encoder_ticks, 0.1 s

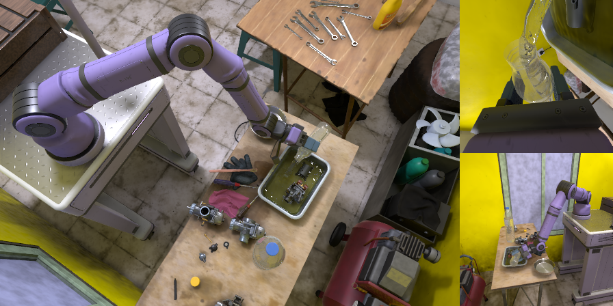R joints -46 69 -13 89 35 -47 -75, 927 346 109, 94 16 -31, -34 24 -91, 49. Camera 939 -145 1099, -24 30 -92, 86 51 -5
1529,2836,1902,3061,2449,1512,1190,49

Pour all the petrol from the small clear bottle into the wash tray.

1538,2833,1912,3060,2450,1511,1210,46
